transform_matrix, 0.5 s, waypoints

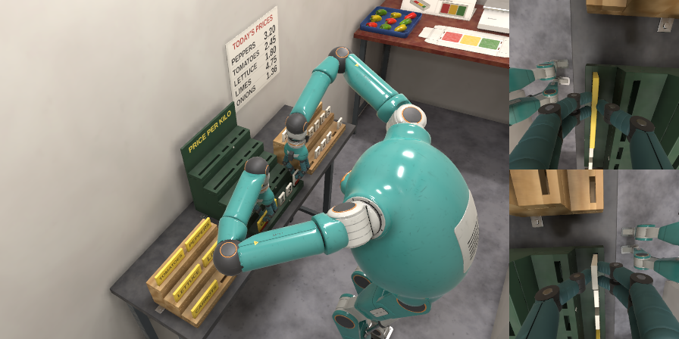R 394 -63 87, 3 -2 -100, -100 0 -3, 3, tips 0 -9 145, 12 11 146, -12 11 146. L 393 166 84, 1 -8 -100, 100 -1 1, 3, tips 0 11 145, 12 -9 147, -12 -9 147. Base. Camera -150 945 1191, 43 -59 -68, -85 -53 -7
right matrix: 0.002 -1.000 0.030 0.394 -1.000 -0.002 -0.019 -0.063 0.019 -0.030 -0.999 0.087; gripper: 0.003; thumb: 0.000 -0.009 0.145; index: 0.012 0.011 0.146; middle: -0.012 0.011 0.146
left matrix: 0.009 1.000 0.008 0.393 0.997 -0.009 -0.083 0.166 -0.083 0.008 -0.997 0.084; gripper: 0.003; thumb: 0.000 0.011 0.145; index: 0.012 -0.009 0.147; middle: -0.012 -0.009 0.147
base: 0.000 0.000 0.000

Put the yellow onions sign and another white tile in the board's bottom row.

right matrix: 0.002 -1.000 0.030 0.394 -1.000 -0.002 -0.018 -0.063 0.018 -0.030 -0.999 0.066; gripper: 0.001; thumb: 0.000 0.003 0.139; index: 0.012 0.003 0.143; middle: -0.012 0.001 0.142
left matrix: 0.009 1.000 0.006 0.393 1.000 -0.009 -0.016 0.163 -0.016 0.006 -1.000 0.070; gripper: 0.000; thumb: 0.000 -0.001 0.139; index: 0.012 0.002 0.142; middle: -0.012 0.002 0.142
